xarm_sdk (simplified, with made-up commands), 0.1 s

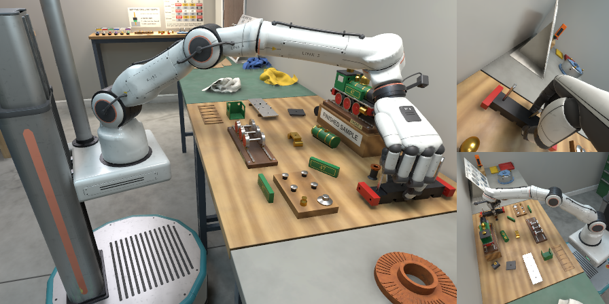R 574 -621 884, -1 -4 -100, -27 -96 4, 16, tips 21 40 177, 21 92 179, 9 62 106, -14 57 94, -30 56 85. Base. Camera -11 -928 1260, 39 78 -48, 90 -44 1
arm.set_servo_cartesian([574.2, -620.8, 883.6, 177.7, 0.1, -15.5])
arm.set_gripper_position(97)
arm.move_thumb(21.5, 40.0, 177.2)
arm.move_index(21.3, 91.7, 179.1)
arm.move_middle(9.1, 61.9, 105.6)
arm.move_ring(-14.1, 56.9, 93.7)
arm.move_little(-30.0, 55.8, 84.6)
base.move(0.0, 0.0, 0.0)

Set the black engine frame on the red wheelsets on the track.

arm.set_servo_cartesian([573.9, -621.0, 882.9, 177.9, 0.0, -15.6])
arm.set_gripper_position(0)
arm.move_thumb(23.5, 62.0, 170.2)
arm.move_index(25.3, 68.7, 171.1)
arm.move_middle(9.1, 60.9, 100.6)
arm.move_ring(-14.1, 56.9, 89.7)
arm.move_little(-30.0, 55.8, 81.6)
